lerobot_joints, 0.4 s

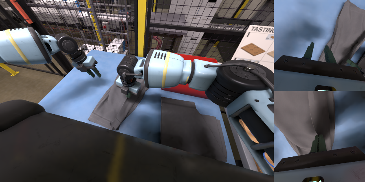R joints 114 -7 -99 79 -91 77 -82, 444 133 67, 1 7 -100, -20 -98 -8, 2. L joints -48 114 64 101 101 -64 36, 514 362 103, 13 -21 -97, 7 -97 22, 36. Torso joints 408. Base. Head 14 54. Camera 183 19 503, 56 14 -81, 25 -97 0
{"right_j1.pos": 114.1, "right_j2.pos": -6.7, "right_j3.pos": -98.7, "right_j4.pos": 79.1, "right_j5.pos": -91.3, "right_j6.pos": 76.9, "right_j7.pos": -82.4, "right_grip.pos": 2, "left_j1.pos": -47.9, "left_j2.pos": 113.8, "left_j3.pos": 63.9, "left_j4.pos": 101.3, "left_j5.pos": 100.9, "left_j6.pos": -64.4, "left_j7.pos": 35.6, "left_grip.pos": 32, "t1.pos": 408.0, "forward.pos": 0.0, "left.pos": 0.0, "turn_left.pos": 0.0, "pan.pos": 14.4, "tilt.pos": 54.5}

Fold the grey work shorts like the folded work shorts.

{"right_j1.pos": 115.1, "right_j2.pos": -1.4, "right_j3.pos": -96.5, "right_j4.pos": 86.5, "right_j5.pos": -92.2, "right_j6.pos": 74.1, "right_j7.pos": -80.3, "right_grip.pos": 2, "left_j1.pos": -47.9, "left_j2.pos": 113.8, "left_j3.pos": 63.9, "left_j4.pos": 101.3, "left_j5.pos": 100.9, "left_j6.pos": -64.4, "left_j7.pos": 35.7, "left_grip.pos": 32, "t1.pos": 408.0, "forward.pos": 0.0, "left.pos": 0.0, "turn_left.pos": 0.0, "pan.pos": 14.4, "tilt.pos": 54.5}
